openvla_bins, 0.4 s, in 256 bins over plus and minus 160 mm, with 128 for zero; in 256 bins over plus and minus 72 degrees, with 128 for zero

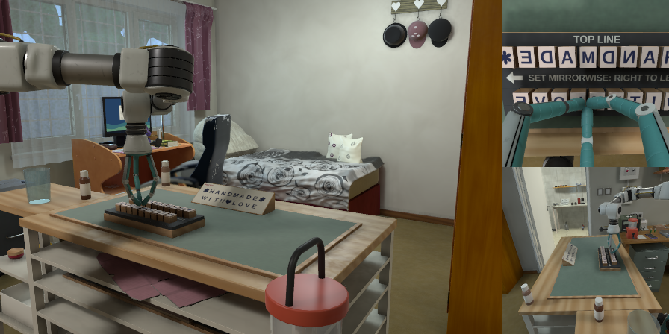R -331 104 1253, 1 98 18, 42 16 -89, 2, tips 0 -6 200, 7 4 200, -5 5 200. Base. Camera 398, 0 -99 -17

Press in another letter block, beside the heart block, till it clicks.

121 142 135 128 128 128 1 128 128 128 128 128 128 128 128 128 128 128 128
